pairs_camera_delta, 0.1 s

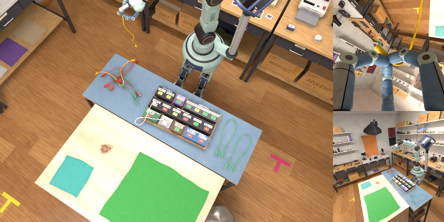R -229 -487 1295, -78 37 51, 21 92 -34, 0, tips 0 -7 131, 8 3 135, -8 2 135. Base. Camera 1626, 2 -38 -92

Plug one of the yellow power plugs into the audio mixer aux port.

position x=+8 y=-16 z=+23 rotation rx=-4.3 ry=+5.7 rz=+6.3 grip=+26 thumb thumb_x=+0 thumb_y=+19 thumb_z=-17 index index_x=-30 index_y=-15 index_z=-36 middle middle_x=+31 middle_y=-15 middle_z=-37 | base forward=+0 left=+0 turn_left=+0.0
